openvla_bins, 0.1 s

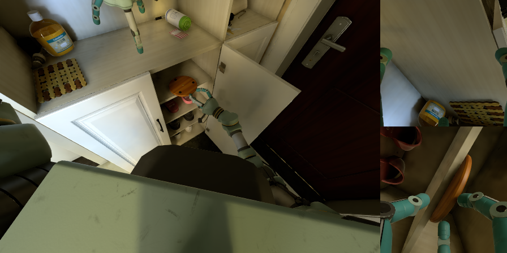R 26 -170 726, -70 -62 36, 0 -51 -86, 44, tips 0 -30 146, 26 15 146, -26 15 146. L -195 -311 411, -25 12 96, 49 87 2, 142, tips 0 82 147, 71 -41 147, -71 -41 147. Camera 1356, 0 -51 -86

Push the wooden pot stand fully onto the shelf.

122 121 132 128 129 128 79 128 128 128 128 128 128 128 128 128 128 128 128 128 128 128 255 128 128 128 128 128 128 128 128 128
